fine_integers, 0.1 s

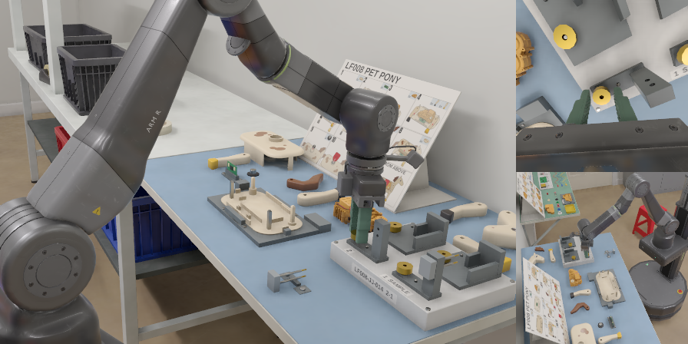R 595 -179 63, 0 0 -100, -70 -71 0, 34. Base. Camera -289 -642 545, 73 58 -36, 63 -77 3
59526,-17882,6285,-29042,11936,-25,3439,0,0,0

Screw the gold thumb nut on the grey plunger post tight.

59470,-17940,6307,-29041,11936,-8,1839,2,4,-1
